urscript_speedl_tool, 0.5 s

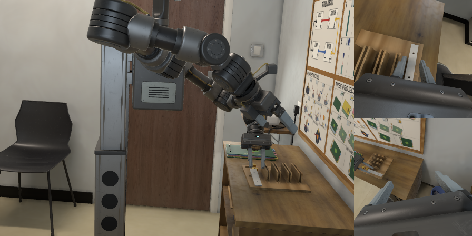R 278 229 1054, 68 66 31, 47 -6 -88, 110. L 328 478 1467, -2 77 -64, -100 0 3, 35. Base. Camera 544, 1 21 98, 100 -5 0

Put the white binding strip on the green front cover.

speedl(in_tool([0.000, 0.000, 0.000, 0.00, 0.00, 0.00]), a=5) # right
rq_move(0) # right
speedl(in_tool([-0.041, 0.002, 0.041, 0.00, 0.00, 0.00]), a=5) # left
rq_move(175) # left
set_base([0.000, 0.000, 0.000])
